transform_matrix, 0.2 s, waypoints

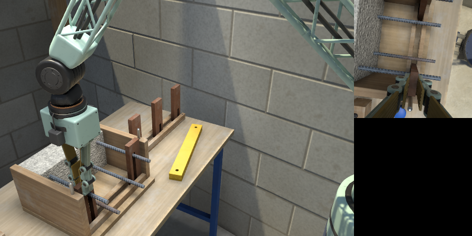R 710 362 182, 0 0 -100, -98 -18 0, 17. Camera 44 744 814, 56 -66 -50, -77 -64 -1
matrix: 0.175 -0.985 0.002 0.710 -0.985 -0.175 -0.001 0.362 0.001 -0.002 -1.000 0.182; gripper: 0.017

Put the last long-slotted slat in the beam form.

gripper: 0.027
